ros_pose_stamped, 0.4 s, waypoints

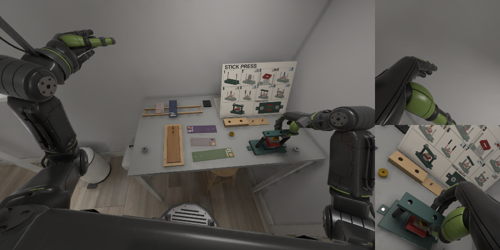R 460 -369 135, -1 -1 -100, 98 18 -1, 23, tips 15 26 124, 24 64 125, 6 64 125, -10 42 56, -22 42 51. L 492 299 457, 85 -53 -5, -53 -85 4, 96, tips 15 12 123, 21 -106 124, 4 -106 125, -13 -107 122, -28 -104 102. Base. Camera 99 7 577, 63 6 -77, 10 -100 0
right_pose: {position: {x: 0.4604, y: -0.3686, z: 0.1355}, orientation: {x: -0.640, y: -0.769, z: 0.005, w: 0.001}}
right_gripper: {position: 0.0227}
right_thumb: {thumb_x: 0.0152, thumb_y: 0.0262, thumb_z: 0.1243}
right_index: {index_x: 0.0238, index_y: 0.0638, index_z: 0.1254}
right_middle: {middle_x: 0.0060, middle_y: 0.0639, middle_z: 0.1252}
right_ring: {ring_x: -0.0105, ring_y: 0.0422, ring_z: 0.0561}
right_little: {little_x: -0.0220, little_y: 0.0420, little_z: 0.0511}
left_pose: {position: {x: 0.4918, y: 0.2990, z: 0.4573}, orientation: {x: 0.699, y: -0.187, z: 0.659, w: 0.204}}
left_gripper: {position: 0.0960}
left_thumb: {thumb_x: 0.0150, thumb_y: 0.0120, thumb_z: 0.1231}
left_index: {index_x: 0.0211, index_y: -0.1056, index_z: 0.1242}
left_middle: {middle_x: 0.0040, middle_y: -0.1062, middle_z: 0.1253}
left_ring: {ring_x: -0.0126, ring_y: -0.1069, ring_z: 0.1215}
left_little: {little_x: -0.0282, little_y: -0.1044, little_z: 0.1022}
base: {forward: 0.0000, left: 0.0000, turn_left: 0.000}

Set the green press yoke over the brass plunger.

right_pose: {position: {x: 0.4604, y: -0.3687, z: 0.1301}, orientation: {x: -0.640, y: -0.768, z: 0.005, w: 0.001}}
right_gripper: {position: 0.0076}
right_thumb: {thumb_x: 0.0172, thumb_y: 0.0472, thumb_z: 0.1178}
right_index: {index_x: 0.0218, index_y: 0.0532, index_z: 0.1218}
right_middle: {middle_x: 0.0054, middle_y: 0.0536, middle_z: 0.1205}
right_ring: {ring_x: -0.0107, ring_y: 0.0424, ring_z: 0.0560}
right_little: {little_x: -0.0213, little_y: 0.0412, little_z: 0.0514}
left_pose: {position: {x: 0.4919, y: 0.2990, z: 0.4572}, orientation: {x: 0.699, y: -0.187, z: 0.659, w: 0.204}}
base: {forward: 0.0000, left: 0.0001, turn_left: 0.000}
